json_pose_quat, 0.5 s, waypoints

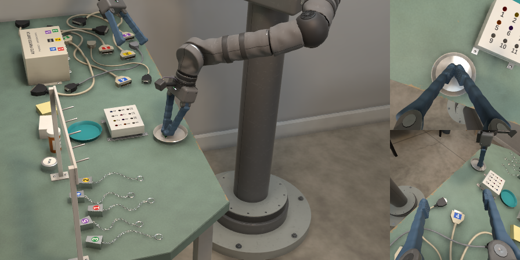R 453 -241 147, 14 77 -62, 92 13 38, 124. L 637 70 21, 31 -12 -94, -36 -93 0, 0. Camera 1867 1102 1128, -66 -50 -57, -62 79 3
{"right": {"position": [0.453, -0.241, 0.147], "rotation": [0.186, -0.529, -0.729, -0.392], "gripper": 0.124}, "left": {"position": [0.637, 0.070, 0.021], "rotation": [0.029, 0.969, -0.183, 0.165], "gripper": 0.000}}

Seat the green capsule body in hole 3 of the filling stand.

{"left": {"position": [0.634, 0.070, 0.028], "rotation": [0.029, 0.969, -0.183, 0.164]}}
